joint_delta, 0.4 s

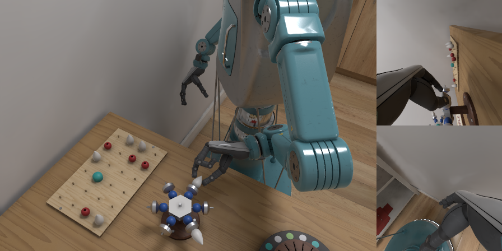R joints -19 26 -16 72 82 -28 4, 195 -227 562, -16 77 -61, 78 -28 -56, 96, tips 15 -12 123, 21 106 124, 4 106 125. L joints 9 71 -96 126 -80 -95 71, 249 357 840, 65 60 -46, -76 56 -35, 8, tips 16 -30 125, 16 -62 125, 7 -45 65. Torso joints 317. Base. Camera 333 858 1598, -7 -67 -74, -100 10 0

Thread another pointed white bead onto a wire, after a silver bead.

L490491500530497481495506t500505500i500495501m500502505 B500500500
